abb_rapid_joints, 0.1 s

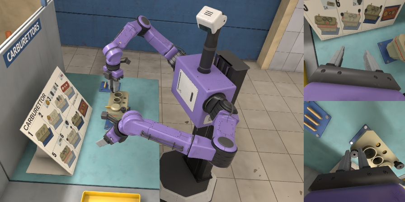R joints 134 32 62 95 93 104 169, 490 -128 143, 0 0 -100, -51 86 0, 24. L joints 110 56 78 98 89 63 -24, 606 172 113, 44 -47 -77, -73 -68 0, 60. Torso joints 654. Base. Camera 737 890 929, -33 -70 -64, -93 36 8
T_ROB_R: MoveAbsJ [133.7,32.4,61.7,95.3,93.2,103.8,169.1], vmax, fine, tool0;
T_ROB_R: g_MoveTo 24.2;
T_ROB_L: MoveAbsJ [110.0,55.8,78.5,98.4,88.7,63.2,-23.7], vmax, fine, tool0;
T_ROB_L: g_MoveTo 60.2;
Set_torso [653.5];
Set_base [0.0,0.0,0.0];

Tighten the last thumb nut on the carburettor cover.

T_ROB_R: MoveAbsJ [133.7,32.4,61.8,95.3,93.2,103.8,169.6], vmax, fine, tool0;
T_ROB_R: g_MoveTo 34.2;
